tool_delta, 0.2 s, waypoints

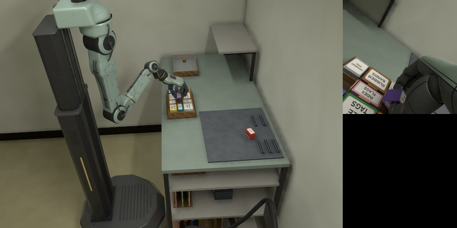R -9 1071 1579, 11 99 1, 99 -11 3, 27, tips 21 33 149, 31 79 150, 8 79 150, -14 51 68. Base. Camera 1178, -3 61 79, 100 5 0

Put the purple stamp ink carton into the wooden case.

R500500500500496500485t501508498i500496499m500496499r500499500
